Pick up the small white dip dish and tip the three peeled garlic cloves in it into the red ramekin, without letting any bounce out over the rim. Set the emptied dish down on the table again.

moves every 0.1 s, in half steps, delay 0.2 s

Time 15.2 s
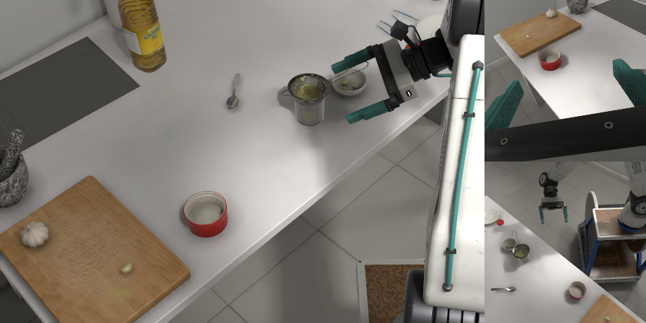C548 R526728492408538494487485598110

R548546584493516491500
R548546586495514490500
R548548586495514490500
R546548586493514493500
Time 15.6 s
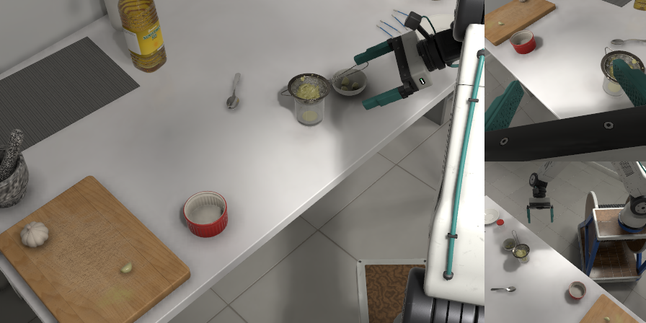C548 R537739511410544502498491600110

R543548588493516493500
R541550589495516490500
R541548589495514490500
R537550589493514493500
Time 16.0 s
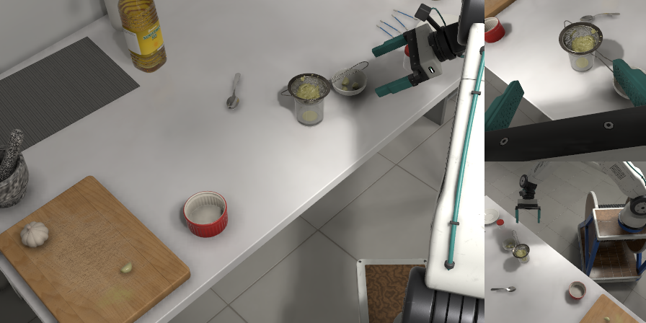C548 R548750530414550509508496600110

R531550589495514492500
R522546582497510494500
R513538569
R505528552
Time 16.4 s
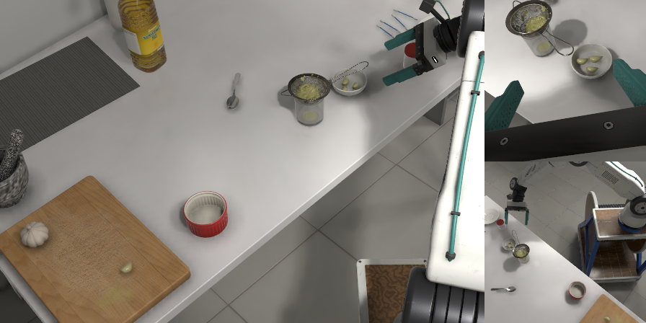C548 R556762550418555514517500599110

R501518534
R500508518
hold
hold
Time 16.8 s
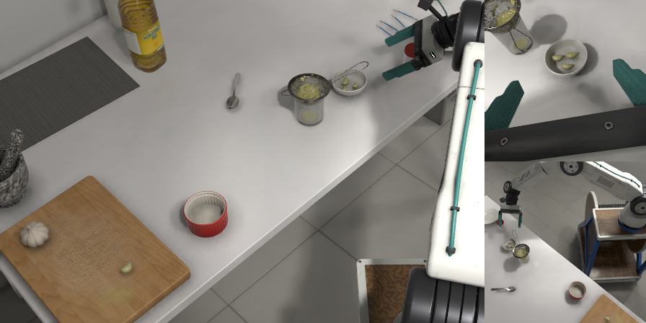C548 R557768560418556515518500598110

R498502500
R490510499500502500500
R480520498500504500500
R464532499500506498500
R450544501500506498500
